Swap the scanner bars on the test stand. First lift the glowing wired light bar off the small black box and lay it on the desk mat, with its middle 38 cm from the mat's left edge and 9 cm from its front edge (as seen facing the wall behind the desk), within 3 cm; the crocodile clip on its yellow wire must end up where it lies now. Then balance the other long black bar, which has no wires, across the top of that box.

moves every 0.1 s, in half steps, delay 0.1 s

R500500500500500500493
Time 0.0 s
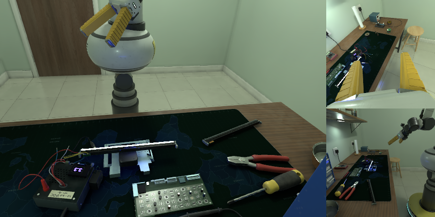C532 R452536404445562444428499570111e472412482

R505506491501502498500
R511514476502506492479
R523528454504514487500
R533540434505520481466
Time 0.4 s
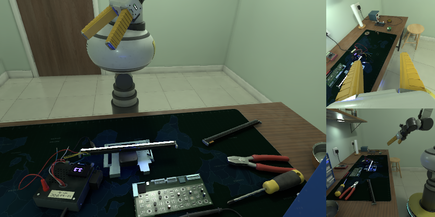C532 R454538401445564446430501572100e472413481

R541548420506524477500
R543552412507526475483
R545554411507526473500
R546556409507526473481
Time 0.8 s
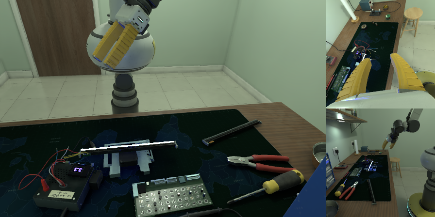C532 R462548385447575459445507583059e476419469

R543554412508526471500
R541552420506524472484
R538550430506524472500
R532550438505522474500
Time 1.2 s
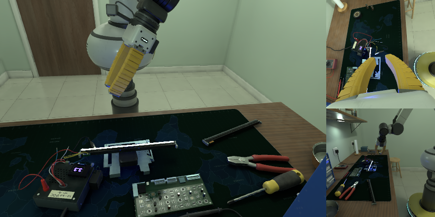C532 R471559368456586472463511592030e478429455

R529558440506520479500
R531568440504514485500
R531574442501510488500
R523568454501508490500
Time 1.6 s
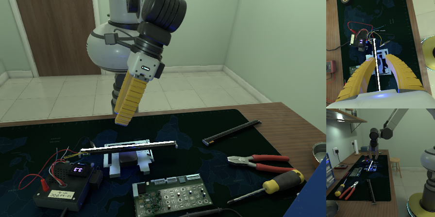C532 R477572355465592482477511597030e479442443

R515554469500506492500
R512538480500504494500
R507520491499502496500
hold
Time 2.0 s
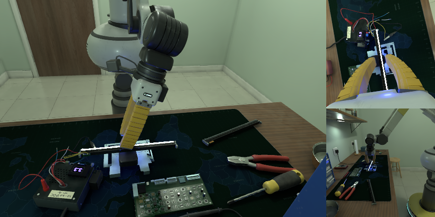C532 R480582349468593483482511598030e480453435

hold
R500500500
hold
R498502499
R498506501
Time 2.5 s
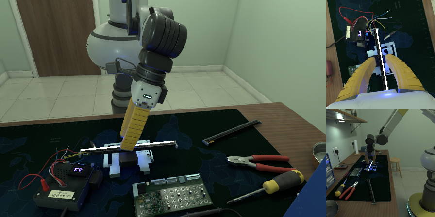C532 R480583349469594483482512598030e480453435

R496510501
R498512501
R498512499
R500512500
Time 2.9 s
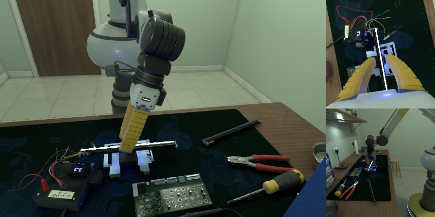C532 R480585349469594483482512598030e480454434

R500512500
R500512500
R500512500
R500512500
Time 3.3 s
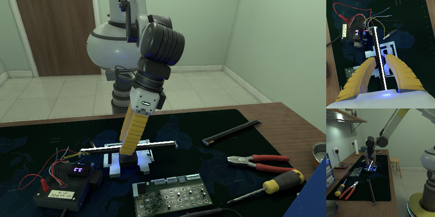C532 R480587349469594483482512598030e480456433

R500512500
R500512500
R500498500
hold
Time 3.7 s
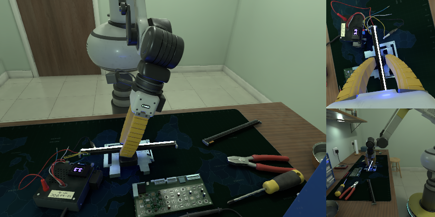C532 R480589349469594483482512598031e481458433

hold
hold
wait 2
R500500500502500501470
hold
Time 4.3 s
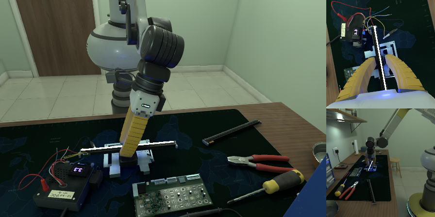C532 R480588349469594483482512598030e480457433

hold
hold
hold
hold
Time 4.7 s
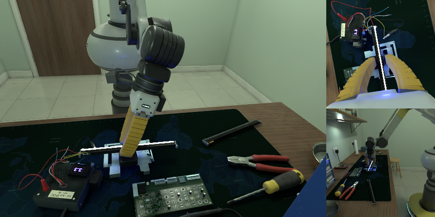C532 R480588349469594484482511598025e480458433

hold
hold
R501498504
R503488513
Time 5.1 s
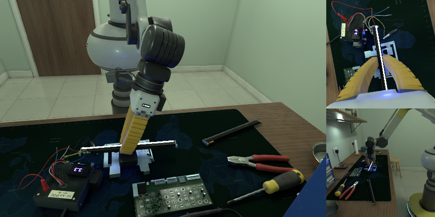C532 R480588349469594484482511598014e480457433

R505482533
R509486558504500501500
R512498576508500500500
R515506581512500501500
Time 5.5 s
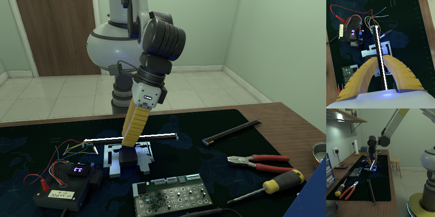C532 R480586353469594484482511598015e481453436

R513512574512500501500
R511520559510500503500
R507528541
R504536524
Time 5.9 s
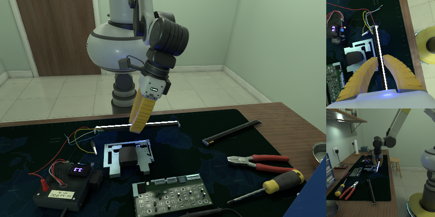C532 R483588370468594490482504598015e484450438

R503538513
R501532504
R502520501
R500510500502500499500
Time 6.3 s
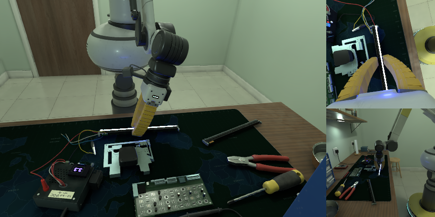C532 R484594374467594491482503598016e486454436

hold
hold
hold
hold
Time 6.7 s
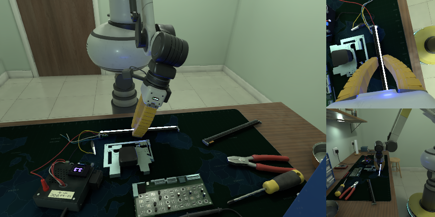C532 R484595374468594492482502598014e486455436

hold
hold
hold
hold
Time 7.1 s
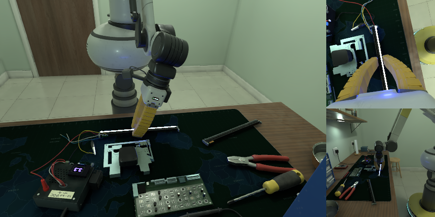C532 R484595374468594492482502598014e486455436

hold
hold
hold
hold
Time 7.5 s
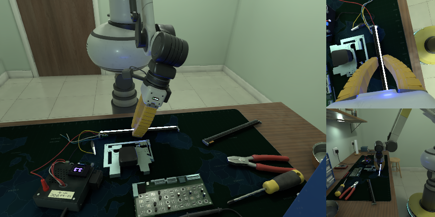C532 R484595374468594492481502598014e486455436

hold
R500502500500500500510
R500500500500500500514
hold
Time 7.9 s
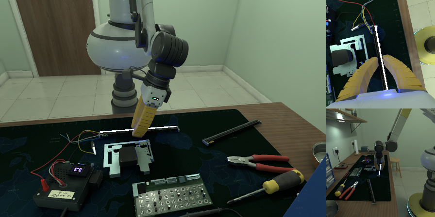C532 R484595374468594492481502598014e486455436

R498500499
hold
R498498499
R500484500
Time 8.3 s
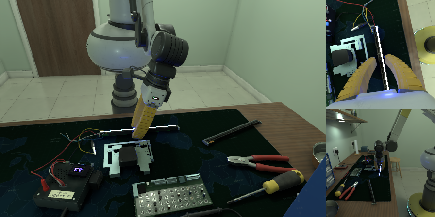C532 R484595374468594492481502598027e486455436

R502464501
R514438502498500499503
R527426501499500498500
R549440503495494488500
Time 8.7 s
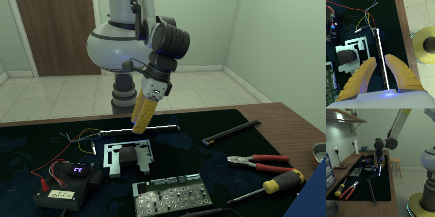C532 R484590374468594492482502598028e485449439

R567464504492488477500
R588484506490484470500
R604492508490482468500
R612494508490482468500
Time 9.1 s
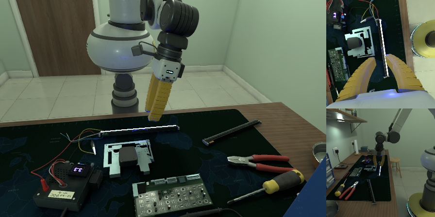C532 R498579375481597486476509597031e486440446

R610496508491482466500
R607498509498482468500
R609500510506482471500
R611504510515482475500
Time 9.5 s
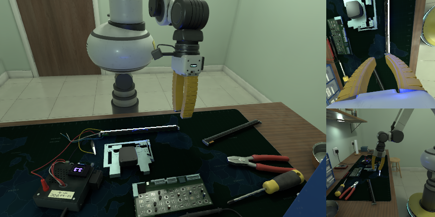C532 R517578376501598480468520593031e489438449

R609506512523482477500
R607506511527482478500
R603508510527482478500
R589514510524482480500
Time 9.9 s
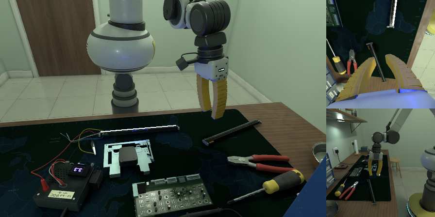C532 R542579379520598496459513590031e494444447

R573522508522484481500
R553534504514492487500
R541546503
R526542503
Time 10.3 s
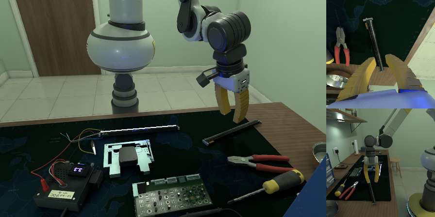C532 R557583381531594512451505587031e499454442

R512530501
R502516499
hold
R500500500
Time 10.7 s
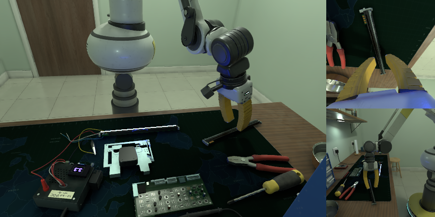C532 R561590381532594512451505587031e502460440

hold
R500502500
R501508498
R499516498
R499520498
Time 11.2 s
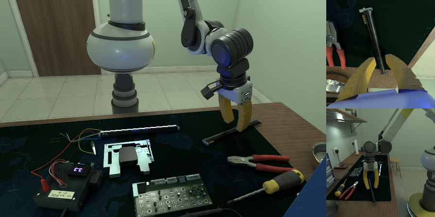C532 R561590381532594512451505587031e502461440

R499522498
R501518496
R501514496
R501508498
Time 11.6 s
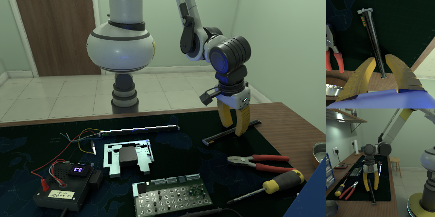C532 R561594380532594512451505587031e502464439

hold
R501506498500500500468
hold
hold
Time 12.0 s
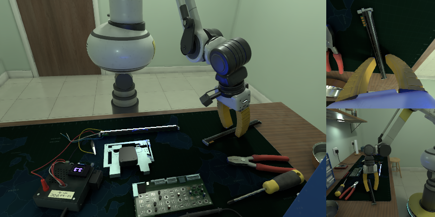C532 R561595380532594513451505587031e502465438

hold
R501504498
hold
R501502498
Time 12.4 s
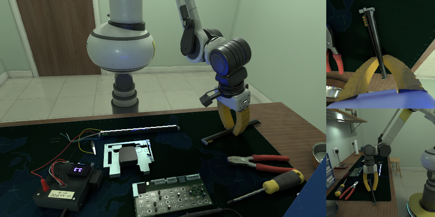C532 R561595380531594513451504587014e502465438

R499490498
R495474496
R485450494
R472434490
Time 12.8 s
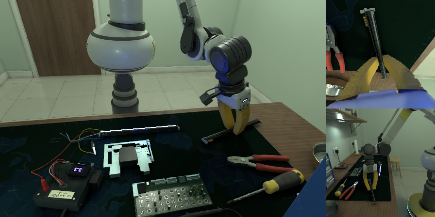C532 R560593380532594513451505587013e502463439

R446436479500506500500
R422452468500512500500
R407474460500514500500
R400490458500516500500
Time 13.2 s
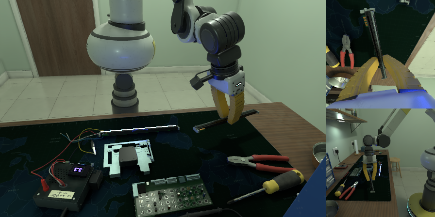C532 R553582377532594512453505588013e495453440

R398500457499516502500
R396502457499516502500
R398500457499516502500
R396500455500516500500
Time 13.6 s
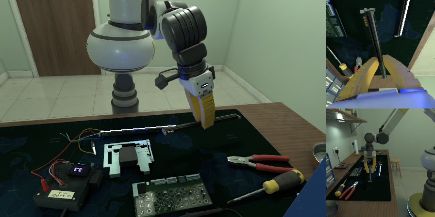C532 R529580367533594507465505593013e484451437

R398500457500516500500
R396502457499516502500
R398500457499516502500
R400500456499516502500
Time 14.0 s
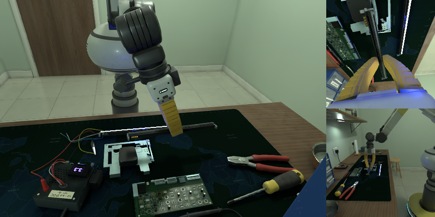C532 R508580358534594504476505597013e473452434

R409502460499516502500
R422508466499514502500
R442516476
R457524482
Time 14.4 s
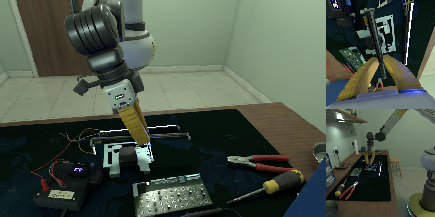C532 R489580350534594500486505599013e463454432

R472524488
R483518493
R494510498
R500504500500502500500
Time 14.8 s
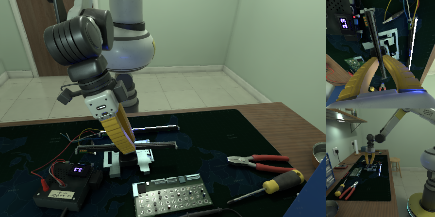C532 R482585347534594500487505599013e460459429

hold
hold
R500500500
R500504500
R500508500
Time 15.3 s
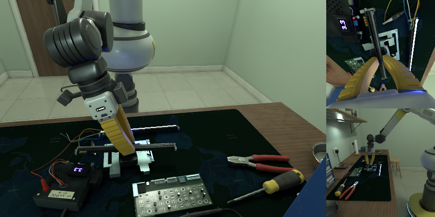C532 R482585347534594499488505599013e460459429

R500510500
R500512500
R500512500
R500512500500500500518
